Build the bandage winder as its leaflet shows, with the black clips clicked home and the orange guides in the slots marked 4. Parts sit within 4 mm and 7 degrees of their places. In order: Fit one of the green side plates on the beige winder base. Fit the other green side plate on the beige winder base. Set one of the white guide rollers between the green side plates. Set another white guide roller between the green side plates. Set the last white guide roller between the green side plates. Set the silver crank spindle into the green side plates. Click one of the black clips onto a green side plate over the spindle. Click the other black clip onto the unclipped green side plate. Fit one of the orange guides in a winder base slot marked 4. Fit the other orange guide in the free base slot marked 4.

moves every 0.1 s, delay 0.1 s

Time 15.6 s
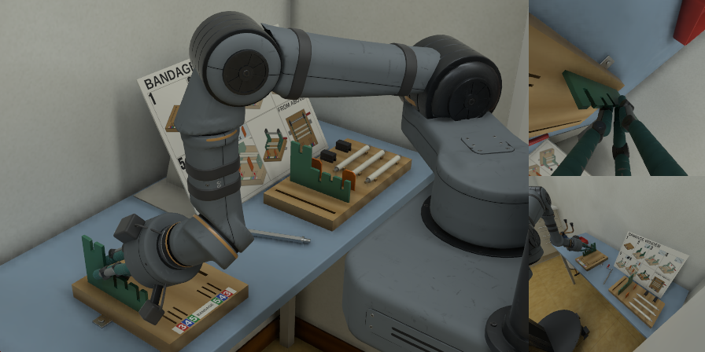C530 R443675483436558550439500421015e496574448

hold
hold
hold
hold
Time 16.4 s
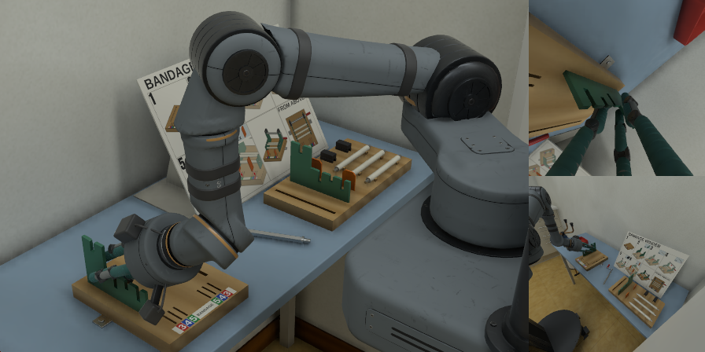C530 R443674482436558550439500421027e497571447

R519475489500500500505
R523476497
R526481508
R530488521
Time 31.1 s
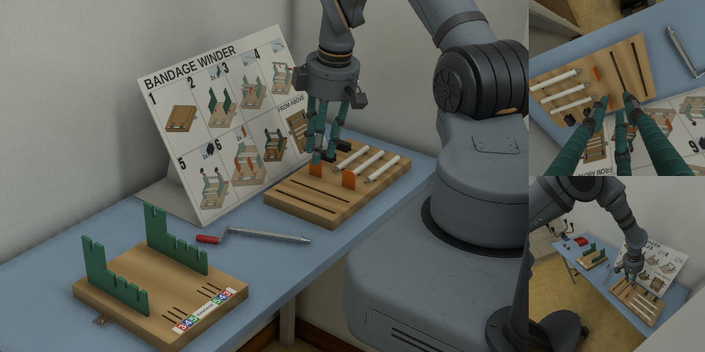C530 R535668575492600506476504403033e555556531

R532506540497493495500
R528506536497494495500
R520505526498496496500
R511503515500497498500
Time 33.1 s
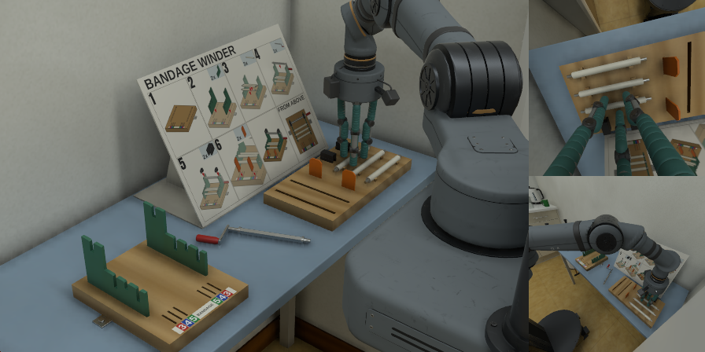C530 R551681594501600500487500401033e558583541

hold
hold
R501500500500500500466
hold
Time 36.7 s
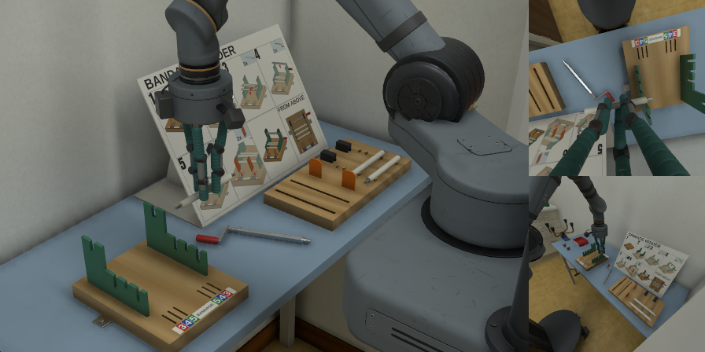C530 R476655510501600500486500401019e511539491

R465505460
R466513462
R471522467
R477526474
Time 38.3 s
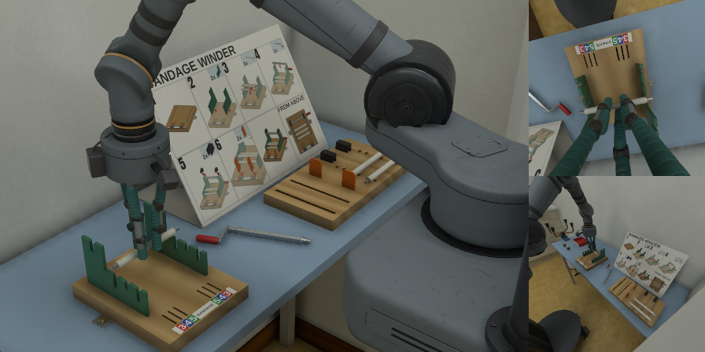C530 R458667489501600500486500401019e493548480

R500511501
R499516501
R500518501
R500516500
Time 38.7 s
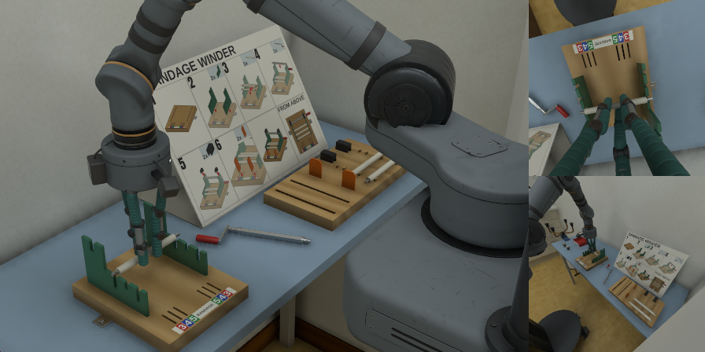C530 R457674490501600500486500401019e491552481

R500511500
R500506500
hold
hold
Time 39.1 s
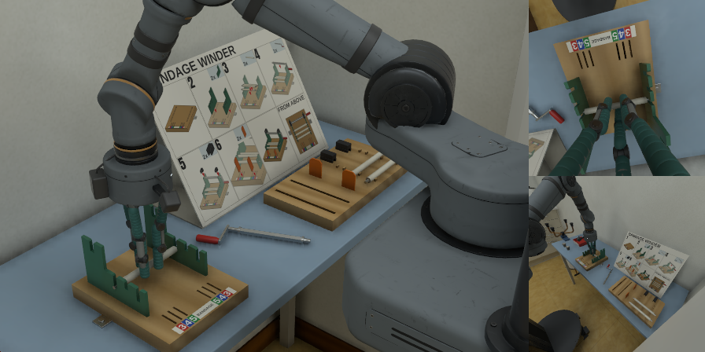C530 R457677490501600500486500401019e490555481

hold
hold
hold
R500500500500500500510
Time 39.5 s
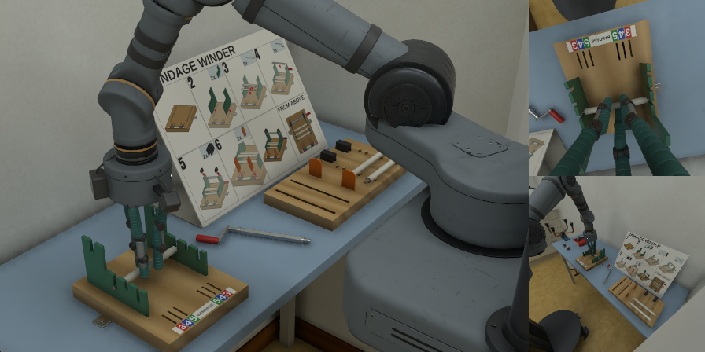C530 R457677490501600500487500401019e490555481

R500500500500500500508
hold
hold
hold
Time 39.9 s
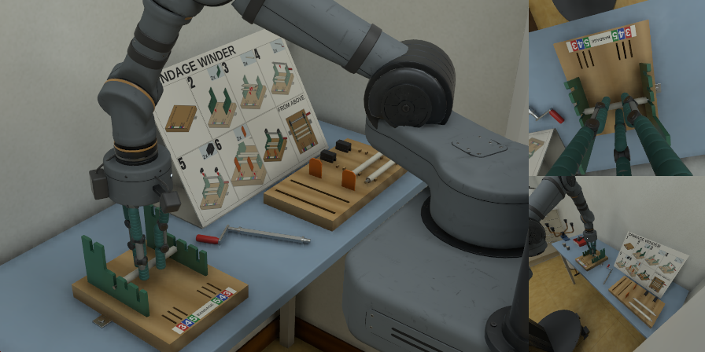C530 R458677490501600500487500401027e490554481

hold
R500494500
R500485500500500500506
R503473503
R507464507
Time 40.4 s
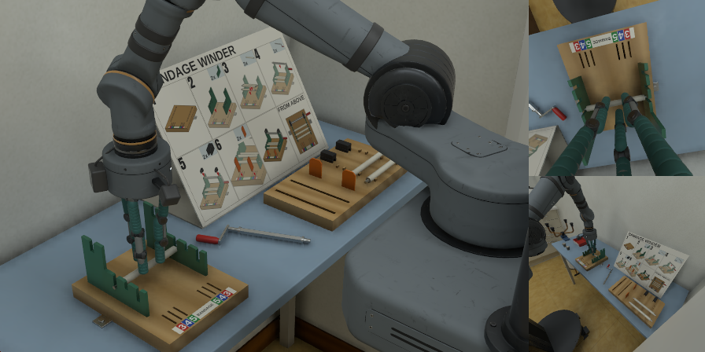C530 R458670490500600500487500401032e492550481

R515461514
R522465522
R531476530
R536488536
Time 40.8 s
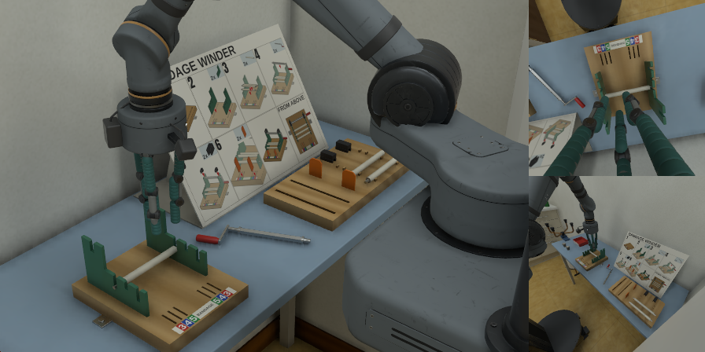C530 R467656499500600500487500401033e505539484

R539498539
R539503540
R539506539
R540507539
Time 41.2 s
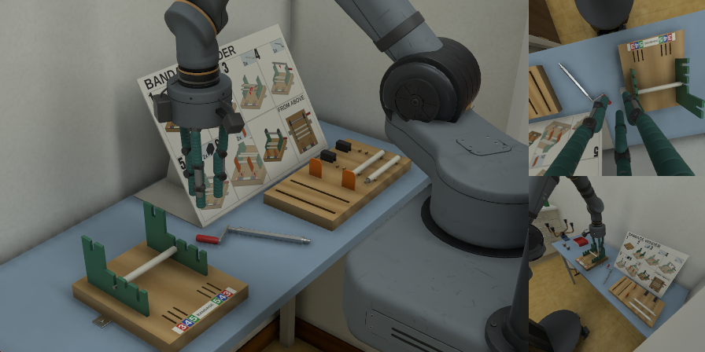C530 R484656516500600500487500401033e516538495

R540507539e527505526
R539507539
R539507539
R539506539
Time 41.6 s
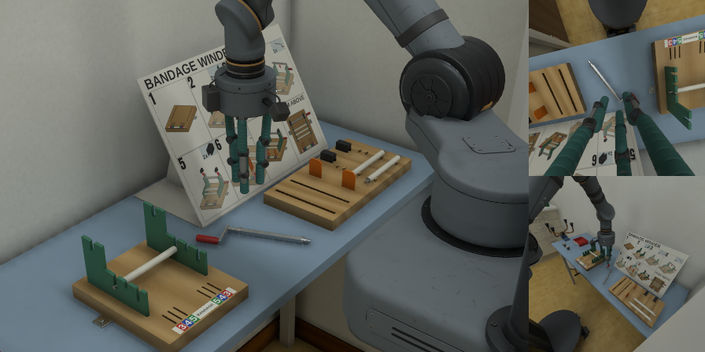C530 R501659532501600499487499401033e527540506

R539506539
R539507539
R539507539
R539507539
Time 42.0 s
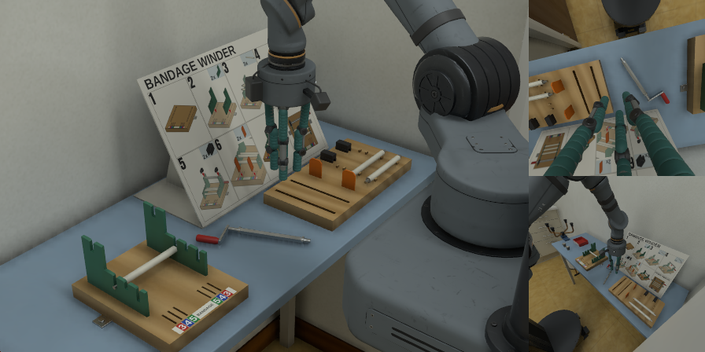C530 R518662549500600499487499401033e539544517

R539506539
R539506539
R539507539
R539507538501499500500
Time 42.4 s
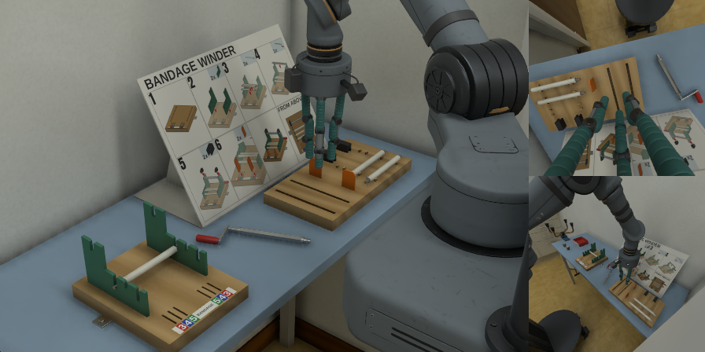C530 R537666568500600499487499401033e550551527

R539507539
R538507538
R536508536
R532508532
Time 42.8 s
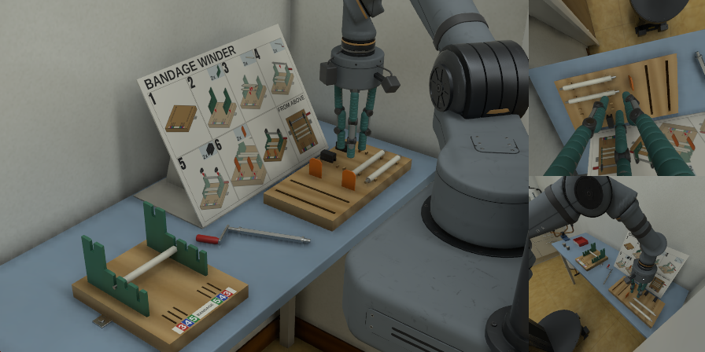C530 R551668582500600499488499401033e560560535

R522507522
R512504512
R505502506
R503501504
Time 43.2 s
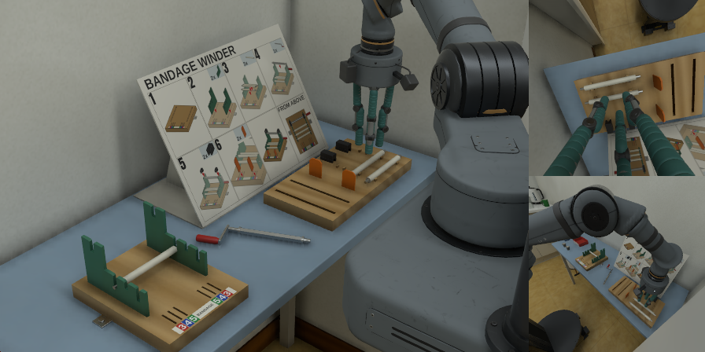C530 R558670588500600499487499401033e564567538

hold
hold
hold
hold
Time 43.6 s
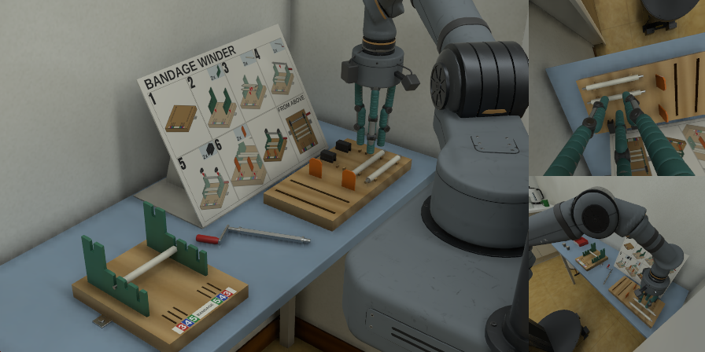C530 R558670588500600500487500401033e565567538

hold
R500504500
R500509500
R499516500
R499521500
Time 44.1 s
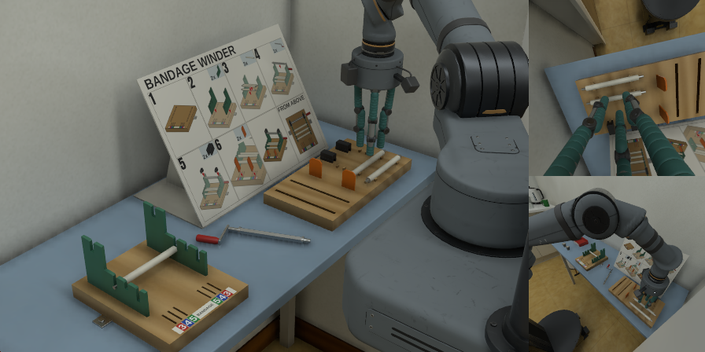C530 R558673589500600500487500401033e564569539

R500519500
R500514499
R500509500
R500507500
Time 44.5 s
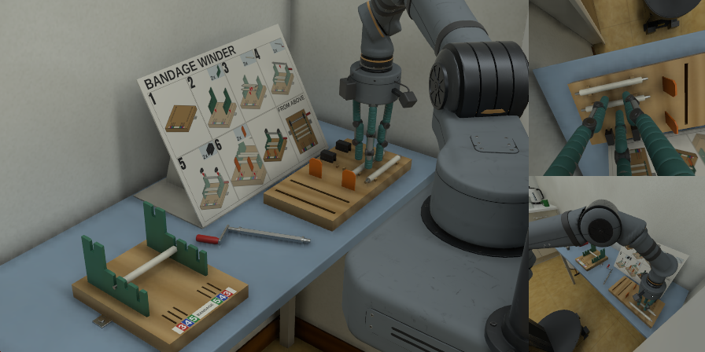C530 R558681588500600500487500401033e564574540

hold
hold
R500500500
R500500500500500500467
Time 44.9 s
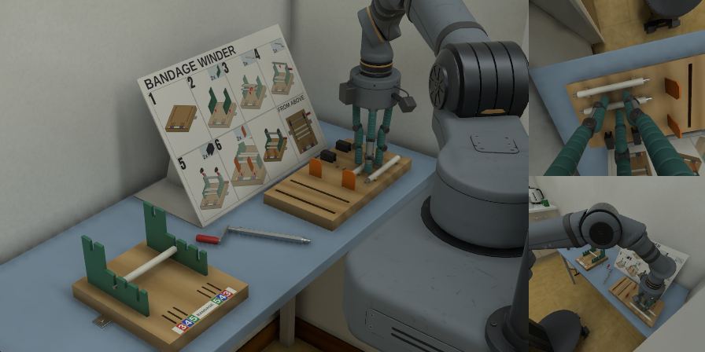C530 R558682588500600500487500401033e564574540

hold
hold
hold
hold
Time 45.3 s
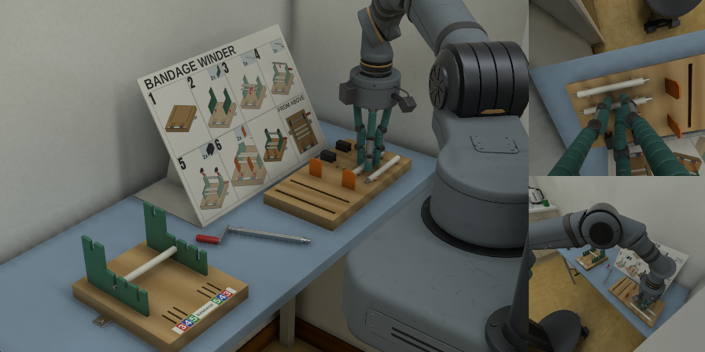C530 R558682588500600500487500401020e564574540

hold
hold
hold
hold
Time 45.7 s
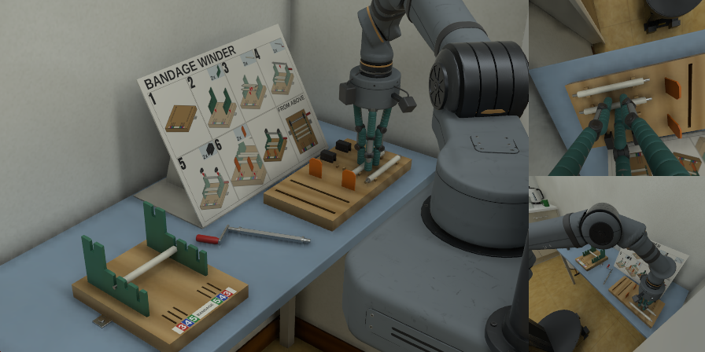C530 R558682588500600500487500401019e564574540

hold
hold
hold
R500496500
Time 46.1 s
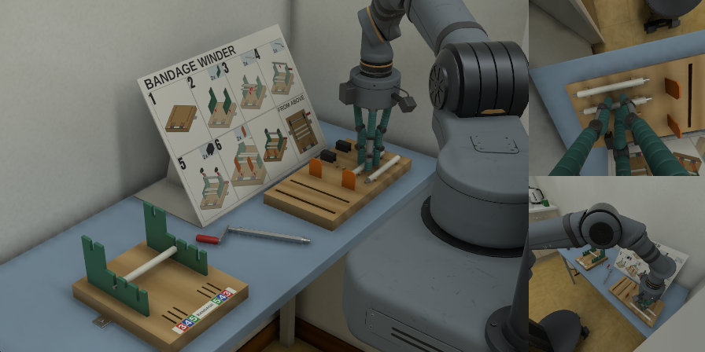C530 R558682588500600500487500401019e564574540

R499489499
R496479495
R492472490
R485468481
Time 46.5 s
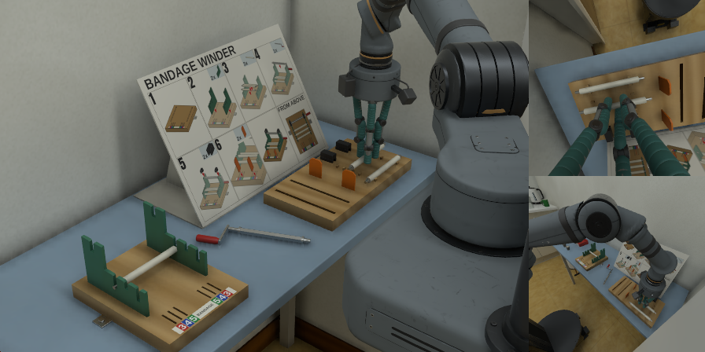C530 R556672586500600501487501401019e563567538

R478469473
R471477466e486468479
R467487461
R466495459
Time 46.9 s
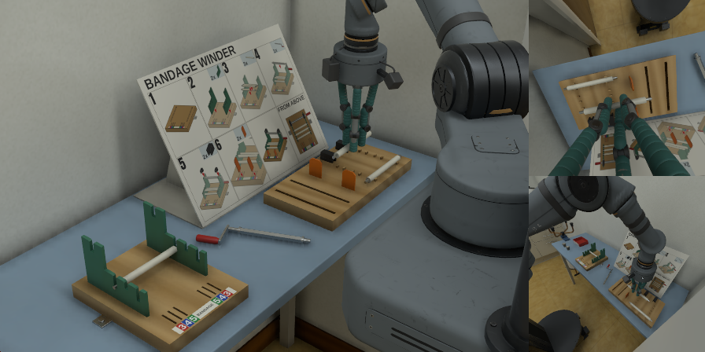C530 R543663571501600501487501401019e557552529

R465498458
R465500458
R465500458
R465501459
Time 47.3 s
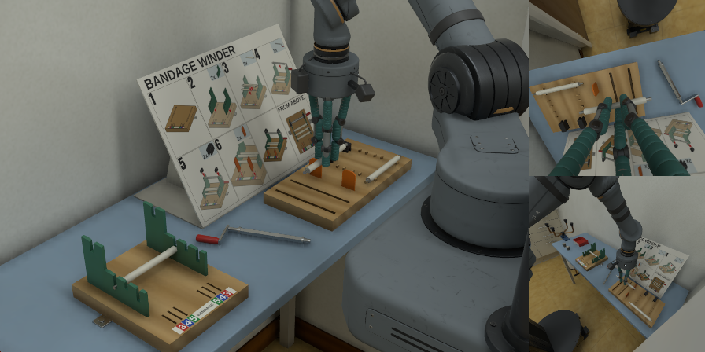C530 R530663555501600501487501401019e547545520

R465501459
R466501459499501500500
R466500458
R465500458499500500500
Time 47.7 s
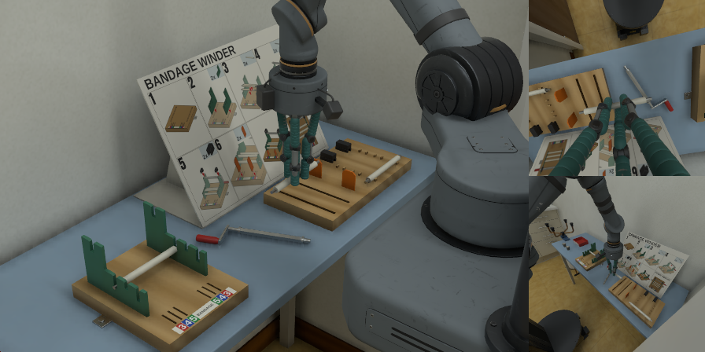C530 R515664537501600500486500401019e535541512

R465500458
R465501459
R465501459
R466501458
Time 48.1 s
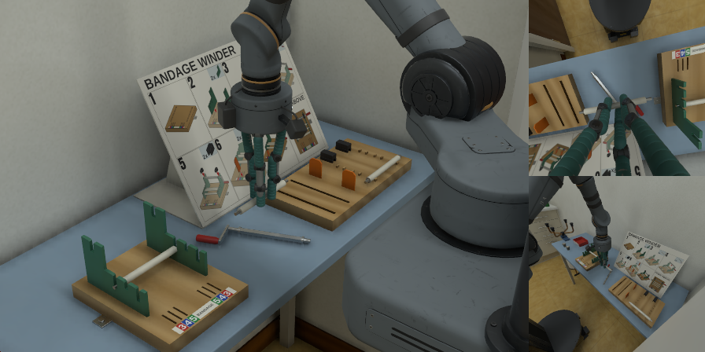C530 R500664520501600500487500401019e522539501

R466500458
R465500459
R466501459e477504474
R466502458
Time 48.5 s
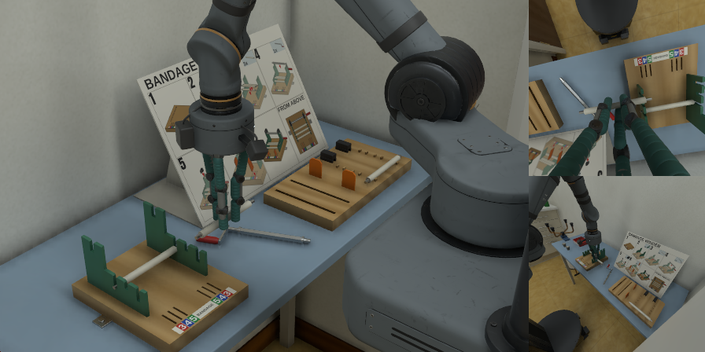C530 R485664502502600500487500401019e511540489

R466502459499500501500
R468504462
R472505467
R481504478
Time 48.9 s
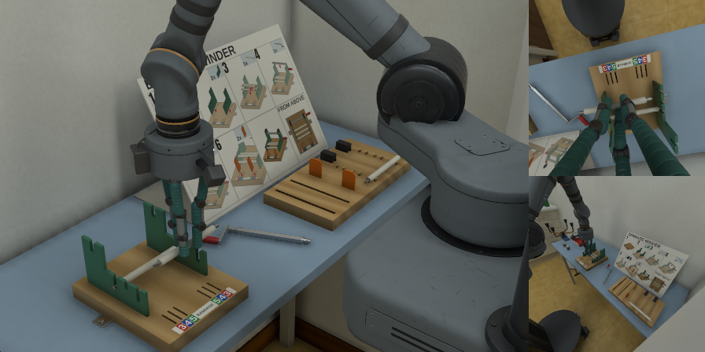C530 R471666485501600500486500401019e501542479

R490503488
R495502494
R497501497
hold
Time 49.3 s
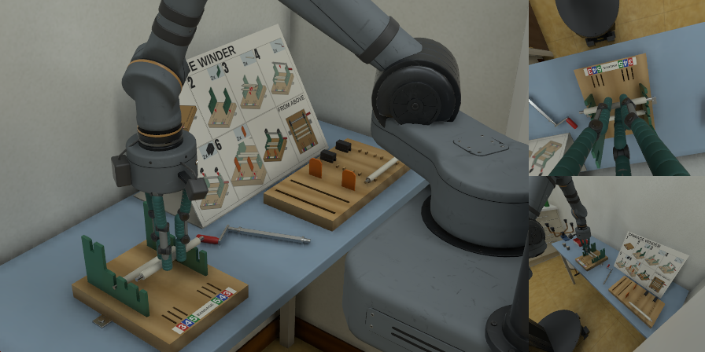C530 R468667482501600499486499401019e498543476

hold
R500500500
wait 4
R500505500
R499512499
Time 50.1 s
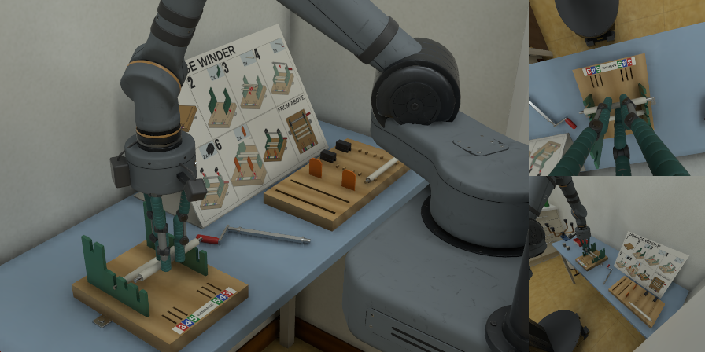C530 R468667482501600499487499401019e497544476

R499517499
R500518500
R500516500
R500512500
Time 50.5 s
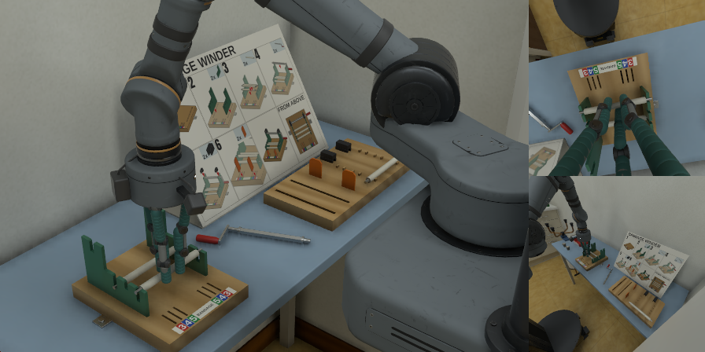C530 R468675481501600499487499401019e494549477

R500506500
R500502500501500500500
hold
hold
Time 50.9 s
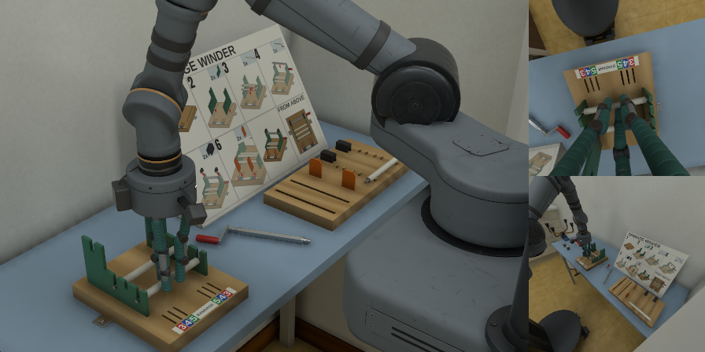C530 R467676481500600500487500401019e493550477

hold
R501500500500500500510
R501500500500500500508
hold
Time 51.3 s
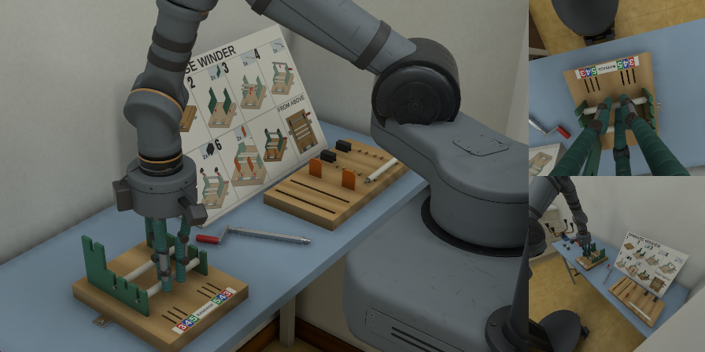C530 R468676481500600500486500401024e493550477

hold
hold
hold
R499494500
R500487501500500500506
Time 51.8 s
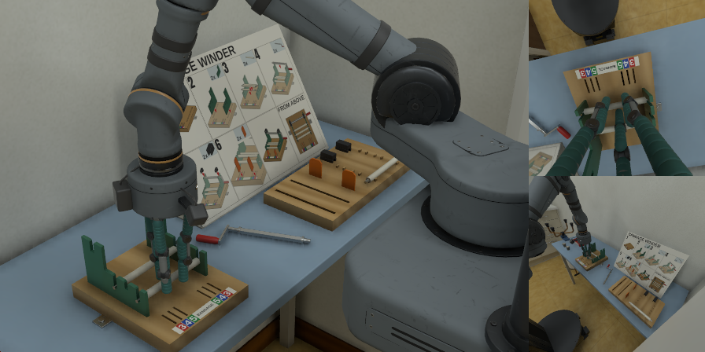C530 R468676481500600500487500401027e493549476

R504480504
R509476509
R519482520
R528491530
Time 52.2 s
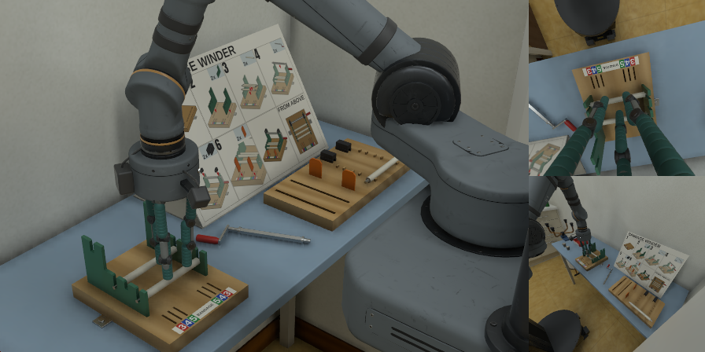C530 R470668484500600500487500401033e500542479

R535497536
R537499538
R537500539
R537501539
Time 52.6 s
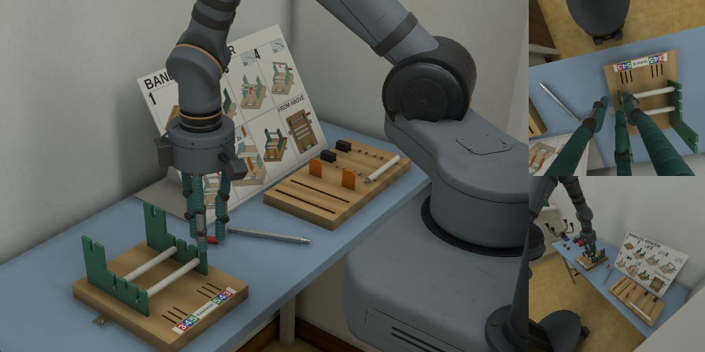C530 R485666499500600500487500401033e512540490

R537501539
R537501539
R537501539
R537501539
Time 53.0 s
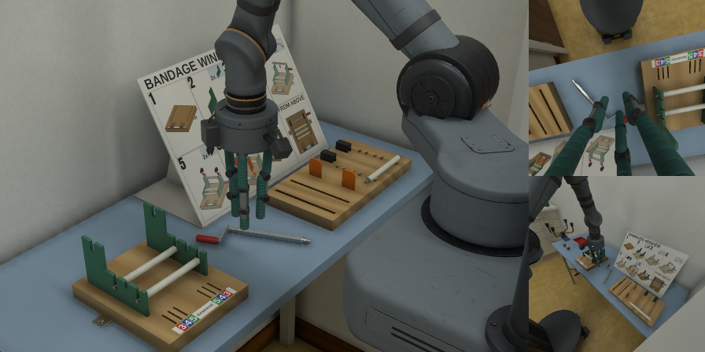C530 R501667516500600499487499401033e524540502

R537501539
R537501539
R538501539
R538501539
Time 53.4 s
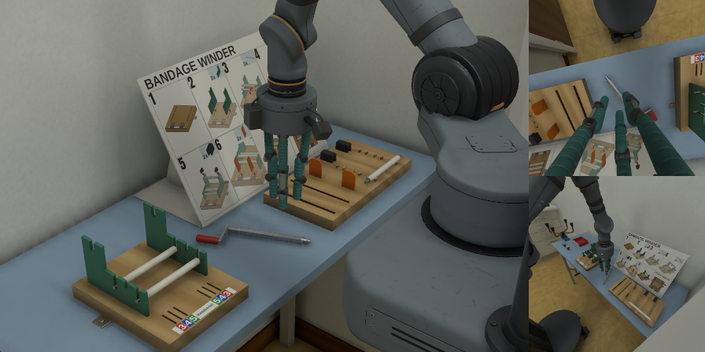C530 R517667533500600499487499401033e537542513

R537501539
R537501539
R537500539
R537501539501499499500
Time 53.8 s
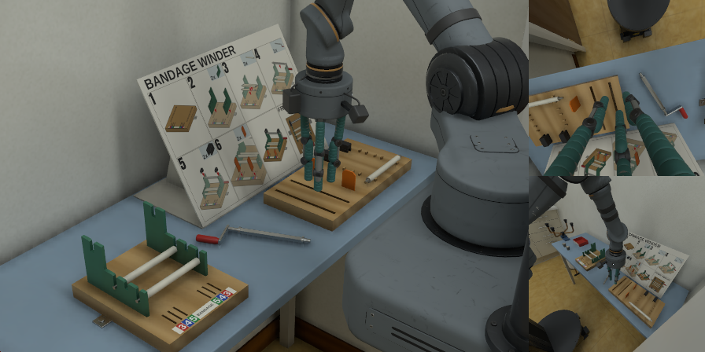C530 R533667549500600499487499401033e550545522

R537501539
R537502539
R537502539
R536503538
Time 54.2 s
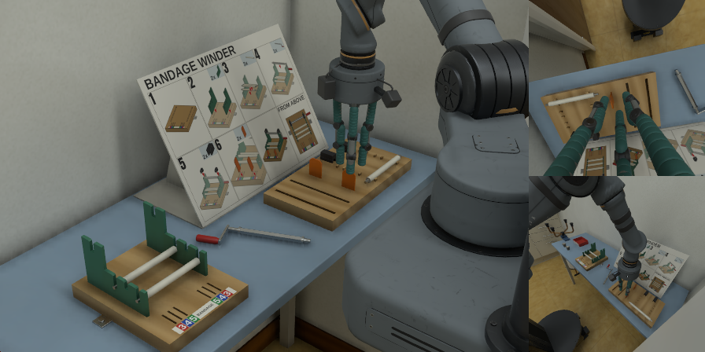C530 R550668566501600499488499401033e561551529

R534504535
R529505531
R520504521
R511503512
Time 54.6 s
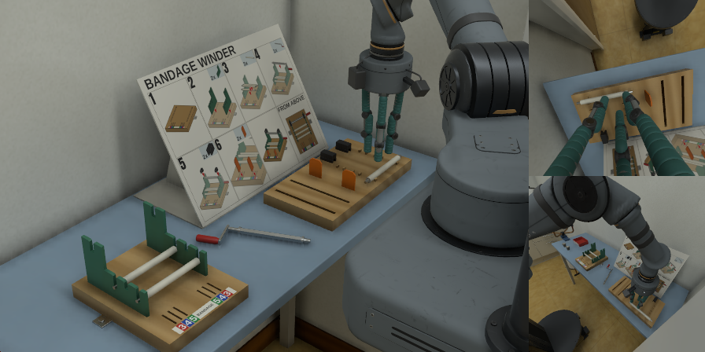C530 R563670580500600499487499401033e569560535

R505502506
R502501504
hold
hold
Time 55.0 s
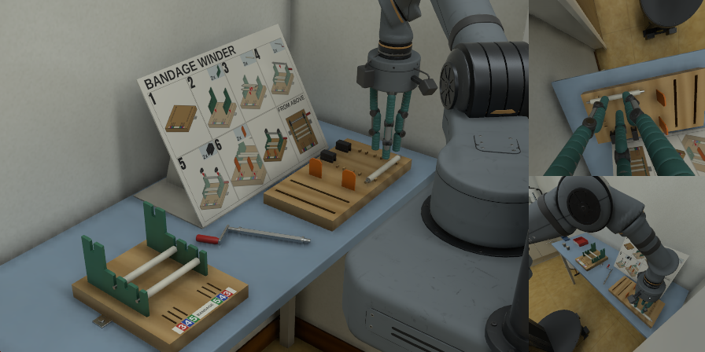C530 R566670583501600500487500401033e570561536

hold
hold
hold
R500505500
